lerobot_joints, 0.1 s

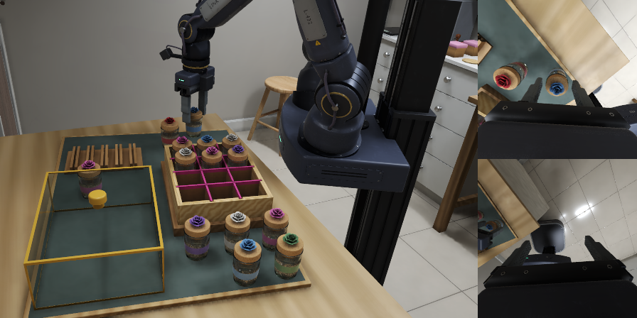R joints -12 13 11 91 -21 85 26, 414 -165 1124, 0 0 -100, 0 -100 0, 110. L joints -19 30 -1 110 -25 50 8, 416 114 930, 0 0 -100, -46 -89 0, 60. Torso joints 510. Base. Camera 266 1158 1384, 2 -87 -48, -100 -6 7
{"right_j1.pos": -11.9, "right_j2.pos": 12.7, "right_j3.pos": 10.5, "right_j4.pos": 91.0, "right_j5.pos": -20.9, "right_j6.pos": 84.9, "right_j7.pos": 25.8, "right_grip.pos": 100, "left_j1.pos": -18.9, "left_j2.pos": 29.6, "left_j3.pos": -1.3, "left_j4.pos": 109.6, "left_j5.pos": -24.8, "left_j6.pos": 49.6, "left_j7.pos": 8.3, "left_grip.pos": 54, "t1.pos": 509.6, "forward.pos": 0.0, "left.pos": 0.0, "turn_left.pos": 0.0}

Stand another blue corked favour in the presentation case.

{"right_j1.pos": -11.9, "right_j2.pos": 12.7, "right_j3.pos": 10.5, "right_j4.pos": 91.0, "right_j5.pos": -20.9, "right_j6.pos": 84.8, "right_j7.pos": 25.8, "right_grip.pos": 100, "left_j1.pos": -18.8, "left_j2.pos": 29.8, "left_j3.pos": -1.3, "left_j4.pos": 109.6, "left_j5.pos": -24.8, "left_j6.pos": 49.4, "left_j7.pos": 8.3, "left_grip.pos": 37, "t1.pos": 509.6, "forward.pos": 0.0, "left.pos": -0.1, "turn_left.pos": 0.0}
